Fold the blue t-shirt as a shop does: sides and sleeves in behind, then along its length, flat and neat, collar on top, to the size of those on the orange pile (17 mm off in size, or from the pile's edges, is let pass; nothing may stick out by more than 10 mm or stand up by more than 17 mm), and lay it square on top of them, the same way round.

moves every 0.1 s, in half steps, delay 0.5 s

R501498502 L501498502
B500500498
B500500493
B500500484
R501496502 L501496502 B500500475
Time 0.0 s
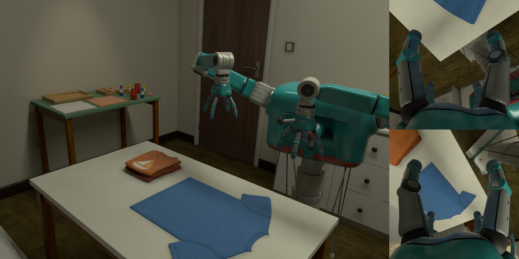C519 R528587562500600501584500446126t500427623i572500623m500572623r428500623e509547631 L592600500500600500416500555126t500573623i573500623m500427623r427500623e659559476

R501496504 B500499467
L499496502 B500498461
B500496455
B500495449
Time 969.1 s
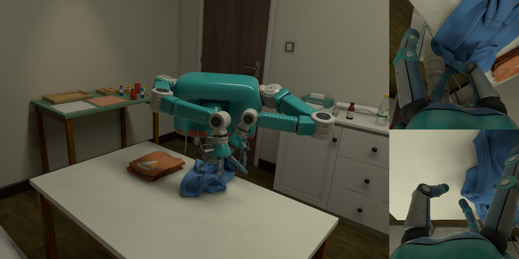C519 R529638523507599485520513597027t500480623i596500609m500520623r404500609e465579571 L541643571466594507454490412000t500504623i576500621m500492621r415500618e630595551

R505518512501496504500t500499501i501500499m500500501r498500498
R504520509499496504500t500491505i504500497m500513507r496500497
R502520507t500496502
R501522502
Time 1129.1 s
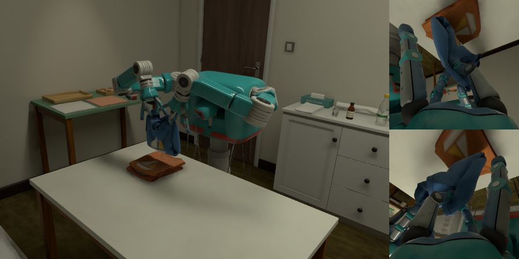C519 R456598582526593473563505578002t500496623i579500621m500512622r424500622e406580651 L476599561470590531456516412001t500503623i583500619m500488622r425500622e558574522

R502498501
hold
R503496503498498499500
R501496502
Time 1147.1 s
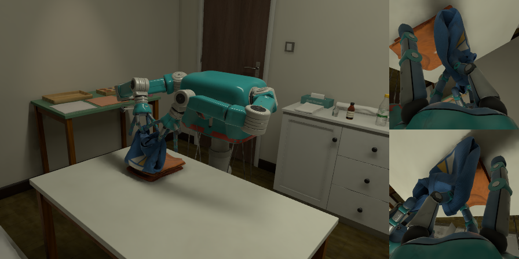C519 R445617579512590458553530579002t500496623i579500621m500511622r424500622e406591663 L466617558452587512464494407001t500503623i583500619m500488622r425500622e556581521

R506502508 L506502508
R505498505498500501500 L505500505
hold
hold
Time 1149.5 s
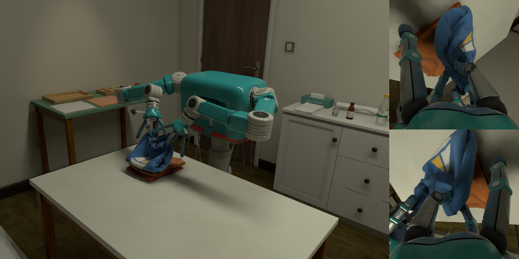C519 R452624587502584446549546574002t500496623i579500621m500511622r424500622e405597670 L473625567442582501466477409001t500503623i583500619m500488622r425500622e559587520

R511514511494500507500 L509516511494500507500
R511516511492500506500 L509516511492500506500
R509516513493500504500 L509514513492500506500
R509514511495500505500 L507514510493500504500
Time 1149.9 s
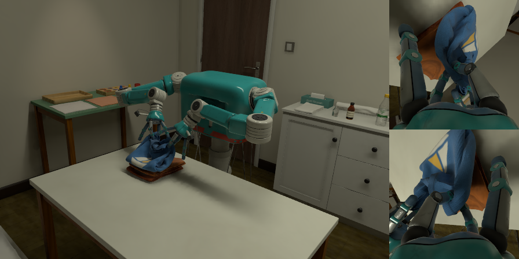C519 R454628590498581442546552572002t500496623i579500621m500511622r424500622e405601672 L475629569438579496467470410001t500503623i583500619m500488621r425500622e559590520

R507514510494500507500 L508514508495500505500
R507516510494500507500 L508516508494500507500
R507514510495500505500 L507514510494500507500
R508514508495500505500 L507512510495500505500
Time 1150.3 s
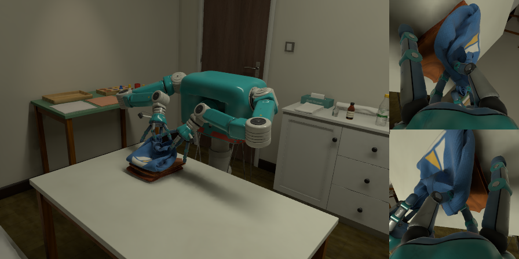C519 R456632593494578438544558569002t500496623i579500621m500511622r424500622e406604674 L477633571435575492469464412001t500503623i583500619m500488621r425500622e559594521

R506512508 L506512508
R506512508498498501500 L504514507498500501500m500528480
R507512506498498501500 L505514505498500501500
R507510506 L505510505498502501500e499506504
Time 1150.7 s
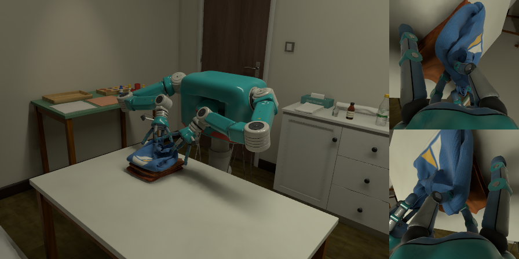C519 R458636595491575434541563566002t500495623i579500621m500511622r424500622e407608675 L478636573432572489471459414001t500503623i583500619m500488621r425500622e559598522

R505508505498500501500 L505508505498502501500e499504502
R503508505 L505506505498500501500e499506502
R503504503499500502500 L503504503
R503502503 L501502502
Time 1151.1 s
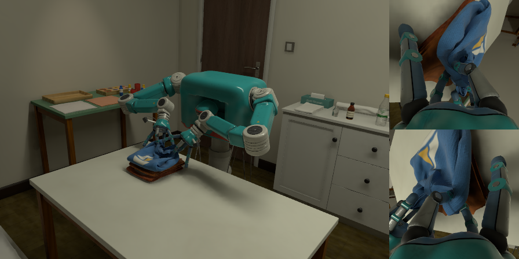C519 R459639596489573432540566564002t500495623i579500621m500511622r424500622e408612677 L479639575430570487472456415001t500503623i583500619m500488621r425500622e559602523

hold
hold
L502498501
hold
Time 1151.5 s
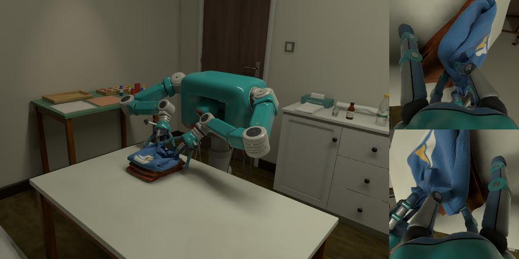C519 R459642597489571431539567563002t500495623i579500621m500511622r424500622e409614679 L480642576429569486472454416001t500503623i583500619m500488621r425500622e559604524

hold
hold
hold
hold
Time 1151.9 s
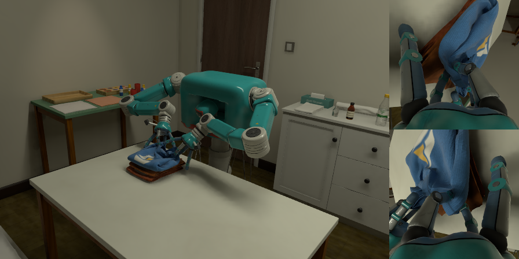C519 R460643597489571431538567563002t500495623i579500621m500511622r424500622e409614678 L480643576429569486472454416001t500503623i583500619m500488621r425500622e559604524

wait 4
R500498500t500518486i502500499m500475482r499500499 Lt500481485i503500498m500525483r498500499
Rt500506494i508500495m500487492r491500495 Lt500494493i504500497m500513492r490500495
R500498500502500499500t500491499i513500491m500503500r488500493 L499500502502498499500t500510499i509500494m500498500r485500491
R500500500505500497500t500486500m500509501r485500491 L499500502505498497500t500516500m500491502
R500500500505500497500t500486500i510500492m500512502r488500491 L502500501505498495500t500516500m500489503r489500492
R500498500505500497500t500490501i508500494r490500492 L502500501504498495500t500510501r492500494
R500498500507500496500t500497501m500504501r495500496 L500500500504498495500t500503500m500496501
R500498500507500496500r498500498 L500498500506498493500i503500497m500499500r496500497
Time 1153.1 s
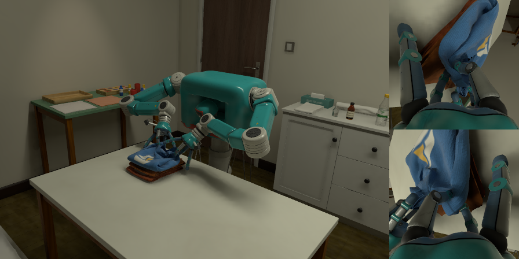C519 R460643597489572431539567563003t500494623i582500619m500510621r420500620e409614678 L480643576429569486472454416002t500505623i584500618m500489621r420500620e559604524

R500498500507500496500t500503499m500495498r497500498 L500498500506498493500t500499500i503500497
R500498500507500496500t500507497i497500502m500489496r501500500 L500498500506498493500
R498498499509500496500t500508496i494500505m500487495r505500504 L500498500507498491500i506500494m500501500
R499498498510500494500t500505498m500492497r507500506 L500498500507498491500t500496499i506500495m500507498r501500501
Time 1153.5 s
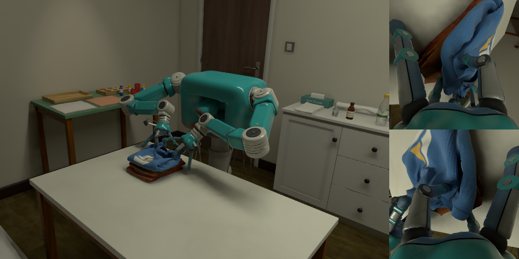C519 R460643597491575434540563566028t500479623i595500609m500520623r407500612e409613678 L480644576432572487472458414028t500521623i590500614m500480623r407500611e559604524

R499498498510502494500t500501500i495500504m500498500r505500504 L500498500507498491500t500493497i503500498m500512495r505500504
R499498498510502494500t500499501i495500504m500502501r501500501 L501498498507498491500t500493497i498500501
R499498498510500494500t500498501i495500504m500503502r499500499 L501498498506498493500t500496499i496500503m500505498r505500504
R500498500510500494500t500498501i497500502m500503502r498500498 L501496498506498493500t500500501m500499501r505500504
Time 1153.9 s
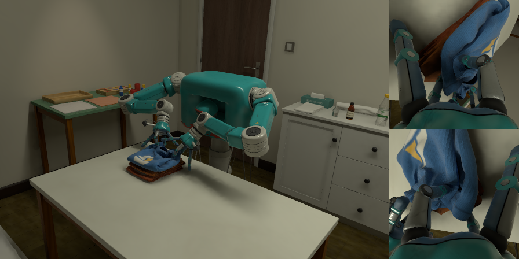C519 R459644597493579439542558570018t500483622i595500610m500515621r406500611e408612676 L480644576436576490471464411027t500520623i589500614m500480623r404500609e558603524

R500498500512500495500i501500499m500503502r497500497 L500496500508498492500t500502501i496500503m500496502r505500504e497486497
R501498502512500495500t500499501i503500497r495500496 L501498502509498490500t500502501i498500501m500497502r505500503
R503498505510502493500t500499501m500502501r494500495 L505498504507498490500i501500499m500497502r501500501
R504498507512502493500i503500497r493500495 L506496508507500490500t500501501r498500499
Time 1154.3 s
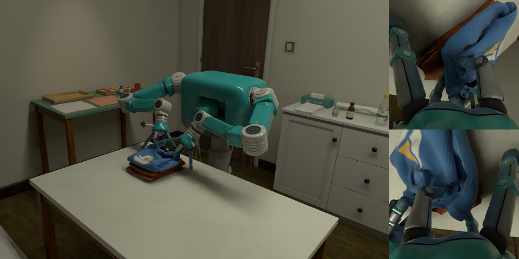C519 R459644596497584445545550574012t500486621i589500614m500511620r412500616e408609674 L480644575442581493471470409011t500514620i591500613m500490619r408500612e557602523

R506498508512500493500i503500498 L506498508507500490500t500501501i504500497m500498501r496500497
R506500508510500493500i503500498 L508498508507498491500i504500497r497500497
R506500508508502494500i503500498r496500496 L508498508506498493500r496500496
R506498508507500496500m500501500 L506498508506500493500i503500498
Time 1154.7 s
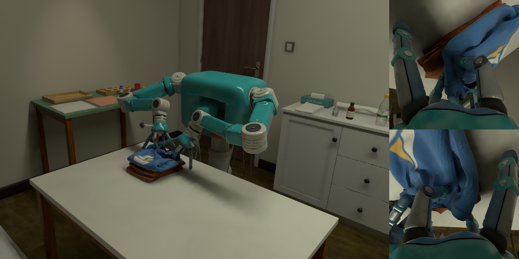C519 R459644597501588453547541578017t500484622i589500614m500514622r412500616e407608672 L480645575447585497470478407015t500515622i587500616m500487621r413500616e557600523

R506498508507500498500 L504498507504500495500i502500498r494500495
Ri501500499 L505496505503500497500i502500499
R503498503502500499500 Lr495500496
hold
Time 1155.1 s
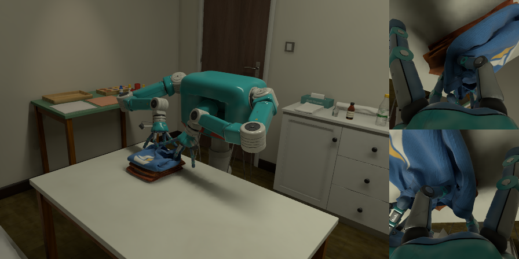C519 R460645598506592460550532581018t500483623i592500612m500515623r408500612e407607671 L482645577454589501470485406018t500516623i591500613m500485622r412500615e556599523

Rr496500496 Li501500499
Lr498500498
Ri501500500
hold
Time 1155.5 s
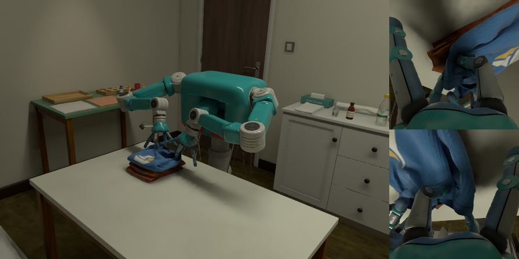C519 R461645600507593464550528582019t500483623i594500611m500516623r409500613e407606671 L483645578457590504469489406019t500517623i593500611m500485622r409500613e555599523

hold
R501498502 L501498502
R503498505 L503498505501500498500
R506498508502500499500 L504498507501500496500r497500497
R508498508505500497500 L506498508503500497500
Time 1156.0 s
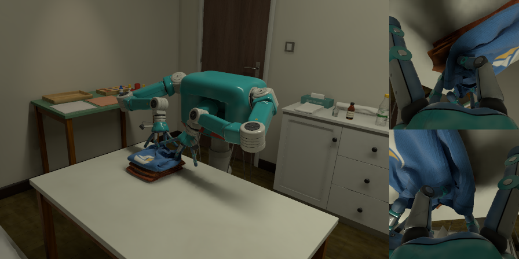C519 R461645600507593464550527582019t500483623i594500610m500516623r409500613e407606670 L483645578457590504469489406019t500517623i594500610m500485622r406500611e555599523

R508498508505500497500 L507498510504500495500
R507498510507502498500 L509498511504500495500
R509498513507502496500 L509498513504498493500
R511498513507500496500 L511500513504498493500
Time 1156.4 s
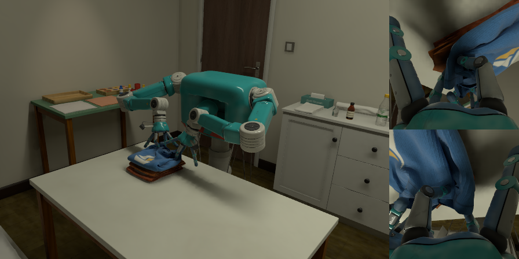C519 R462645600508593465551527582019t500483623i595500610m500516623r409500613e407606671 L483645579458591504469490406019t500517623i595500610m500485622r408500612e555599523

R511498513507500496500 L511498513504500493500
R511498511507500498500 L511498513504500493500
R511498513507500498500 L511498511504500495500
R510498515 L511498511502500494500
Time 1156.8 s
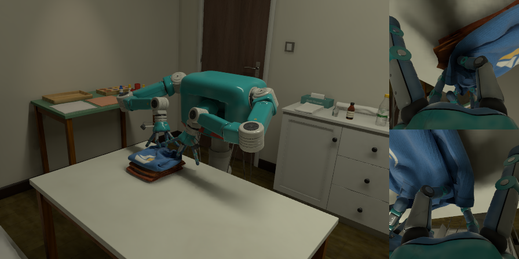C519 R463645602509595469552522583019t500483623i595500610m500516623r409500613e408606670 L485645581461592506469493405019t500517623i595500610m500485622r408500612e554599524

R510496515504500499500t500497501i501500499m500504501r495500496 L513496512501500496500
R510496515 L513496514501500496500
R511498513502500501500 L513496514501500496500
R511498513504500501500t500499500i501500499 L513496514501500496500
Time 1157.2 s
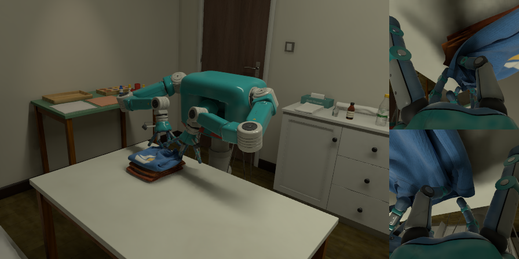C519 R466645605512596474552516584019t500483623i595500610m500516623r409500613e408606669 L487645584466594509469498405018t500517623i595500610m500485622r408500613e553599524

R511498513 L511498511501500496500t500503500i502500499m500496501
R509496511502500501500r499500499 L510498509501500496500
R507496510504502499500 L510496507501498496500m500496501
R506494510 L510492507501498496500e496490499
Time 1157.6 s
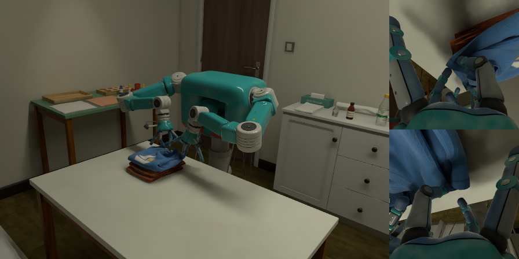C519 R468645608513596477552513584024t500481623i595500609m500519623r406500610e408606669 L490645586469595510469500405018t500517623i595500610m500485622r408500613e552599525

R504490507502504501500 L509490505501498496500i501500499
R504486509504504501500 L507488504501498496500
R502482509504504501500 L507484504501496496500
R500480506502504501500 L508480502501496496500
